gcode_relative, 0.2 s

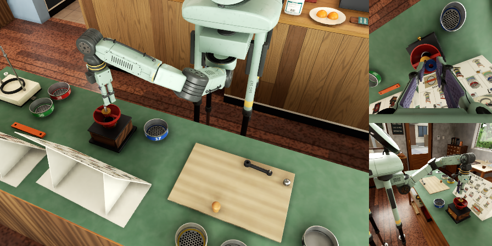R 573 -366 1038, -1 0 -100, 51 86 0, 26. Base. Camera 1274 217 1812, -63 -24 -74, -33 94 -2

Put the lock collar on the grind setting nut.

G91 G1 X0.8 Y-16.2 Z-7.5 A0.0 B0.0 C2.0 S14.3
